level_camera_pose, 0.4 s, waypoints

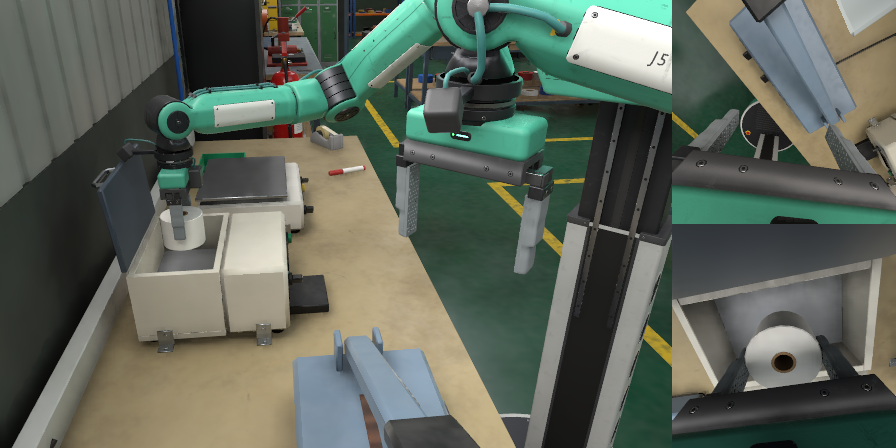R -300 447 953, -1 100 0, -10 0 99, 79. L 118 233 458, 0 100 0, -78 0 63, 110. Camera 634, 0 43 90, 100 1 0
R425612488499600500490500599079 L530558365500600500422500563110

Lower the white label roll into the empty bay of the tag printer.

R425626487499600500490500599069 L530558364
